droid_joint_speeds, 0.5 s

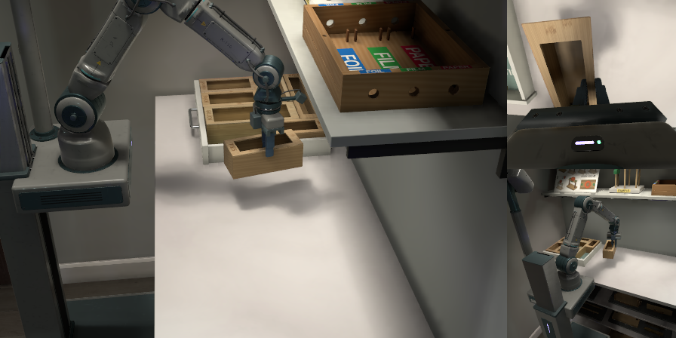R joints 11 27 -5 102 3 51 -30, 547 -135 168, 0 0 -100, 20 -98 1, 14. Torso joints 571. Base. Camera 311 -1648 1081, 11 84 -54, 99 -13 0

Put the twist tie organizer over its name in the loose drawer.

[-0.46, -0.18, 0.03, 0.29, -0.04, -0.11, 0.69, 1.00, 0.000, 0.000, 0.000, 0.000]
